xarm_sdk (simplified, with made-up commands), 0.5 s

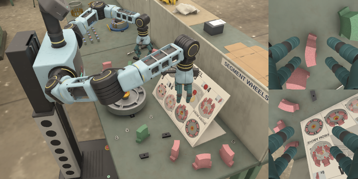R 557 -284 281, 0 0 -100, 16 99 0, 56, tips 19 -36 131, 19 36 131, -19 36 131, -19 -36 131. L 471 284 128, -2 -5 -100, -94 33 0, 40, tips 19 28 131, 19 -28 131, -19 -29 131, -19 28 131. Base. Camera 332 -962 919, 4 76 -65, 99 -11 -7
right.set_servo_cartesian([557.4, -284.0, 281.2, 179.9, 0.1, 170.8])
right.set_gripper_position(426)
right.move_thumb(18.6, -36.1, 131.2)
right.move_index(18.6, 36.1, 131.3)
right.move_middle(-18.6, 36.1, 131.3)
right.move_ring(-18.6, -36.0, 131.3)
left.set_servo_cartesian([471.4, 283.6, 127.9, 180.0, -3.2, -109.4])
left.set_gripper_position(304)
left.move_thumb(18.5, 28.0, 131.0)
left.move_index(18.6, -28.1, 131.2)
left.move_middle(-18.6, -28.5, 131.3)
left.move_ring(-18.6, 28.3, 131.1)
base.move(0.0, 0.0, 0.0)

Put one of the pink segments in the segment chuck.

right.set_servo_cartesian([557.4, -284.2, 280.8, 179.8, 0.1, 170.8])
right.set_gripper_position(424)
right.move_index(18.6, 36.0, 131.4)
right.move_middle(-18.6, 36.0, 131.4)
right.move_ring(-18.6, -35.9, 131.4)
left.set_servo_cartesian([489.5, 318.6, 106.9, 179.8, -0.7, -106.8])
left.set_gripper_position(305)
left.move_thumb(18.5, 28.6, 130.8)
left.move_index(18.6, -28.2, 131.1)
left.move_middle(-18.6, -28.7, 131.5)
left.move_ring(-18.6, 29.1, 130.9)
base.move(0.0, -0.2, 0.0)
